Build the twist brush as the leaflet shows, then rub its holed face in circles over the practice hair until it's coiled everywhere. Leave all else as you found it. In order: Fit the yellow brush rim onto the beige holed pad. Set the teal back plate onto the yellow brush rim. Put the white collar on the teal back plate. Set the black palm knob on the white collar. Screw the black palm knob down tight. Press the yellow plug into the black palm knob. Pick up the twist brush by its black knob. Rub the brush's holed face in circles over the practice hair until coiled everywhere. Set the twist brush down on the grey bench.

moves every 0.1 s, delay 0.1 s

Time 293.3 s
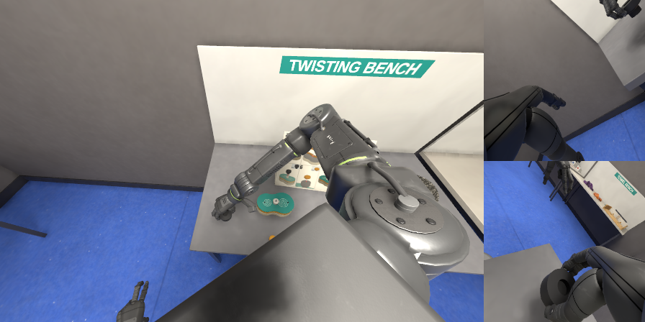C552 R486667309500600500406500465045t513509604i520567606m505567605r492535548l482535543e557572336 L429668239475591533523539411081t512511603i519414605m505410605r492466556l482467550e437592144 E469552

B492503453
B491504442
B490504432
B488505425
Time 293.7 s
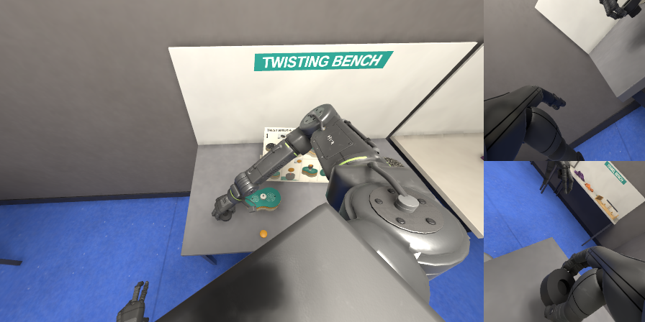C552 R486667309500600500406500465045t513509604i520567606m505567605r492535548l482535543e558573335 L428668239475591534523539411081t512511603i519414605m505410605r492466556l482467550e436592145 E469552

B487505422
B488505422
B488505423
B489505428
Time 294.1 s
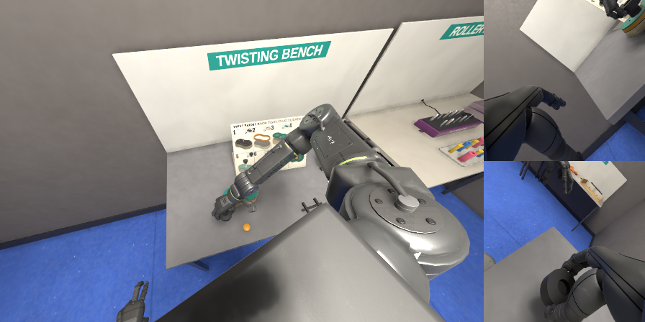C552 R486667309500600500406500465045t513509604i520567606m505567605r492535548l482535543e558573335 L428668239475591533523539411081t512511603i519414605m505410605r492466556l482467550e436592145 E469552

B490504435
B492503445
Rt500519497i498490498m500492498r500501499l500501500 B493502457
B495502471
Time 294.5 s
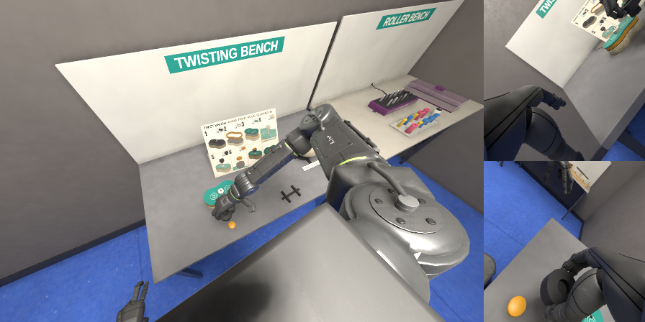C552 R486667309500600500406500465045t513509604i520567606m505567605r492535547l482535543e558573335 L428668239475591533523539411081t512511603i519414605m505410605r492466556l482467550e436592145 E469552

B497501485
hold
hold
hold
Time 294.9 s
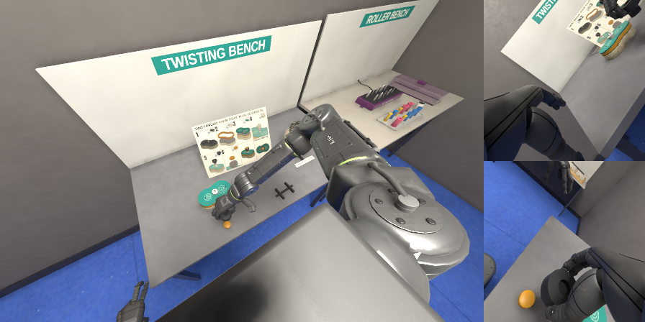C552 R486667309500600500406500465045t512509604i520567605m505567605r492536547l482535543e558573335 L428668239475591533523539411081t512511603i519414605m505410605r492466556l482467550e436592145 E469552

hold
hold
hold
Re504504498
Re510510495
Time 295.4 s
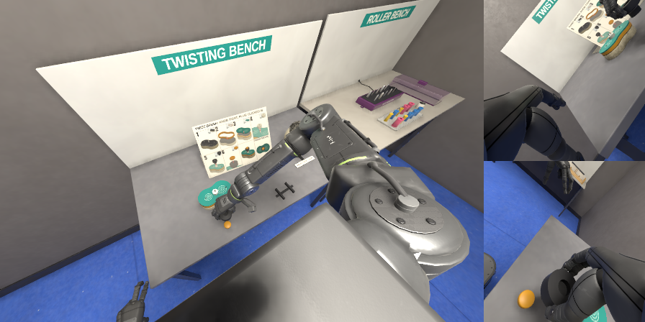C552 R486667309500600500406500465045t512509604i520567605m505567605r492536547l482535543e558573335 L428668239475591533523539411081t512511603i519414605m505410605r492466556l482467550e436592145 E469552

Re517516491
Re521521488
Re522523486
hold
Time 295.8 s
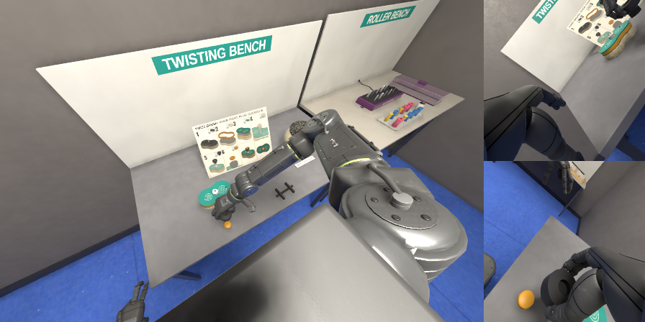C552 R486667309500600500406500465045t512509604i520567605m505567605r492536547l482535543e564578332 L428668239475591533523539411081t512511603i519414605m505410605r492466556l482467550e436592144 E469552

Re511512492
hold
hold
hold
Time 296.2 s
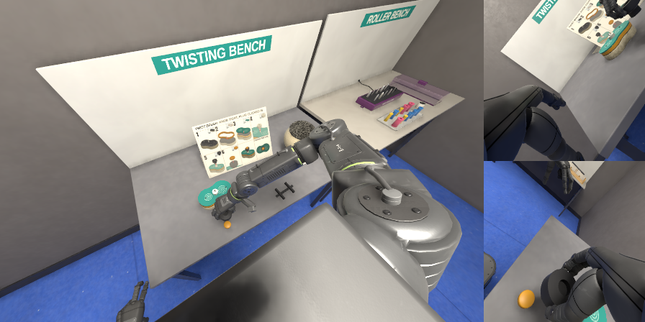C552 R486667309500600500406500465045t512509604i520567605m505567605r492536547l482535543e566581330 L428668239475591533523539411081t512511603i519414605m505410605r492466556l482467550e436592145 E469552

hold
L501499501t500499500i501499500m500501500
L504499512501500496500t500494501i501504500m500507500
L508498526501499492500t500489501i500510500m500512500
L513497542501499488500t500485501i500510500m500512500
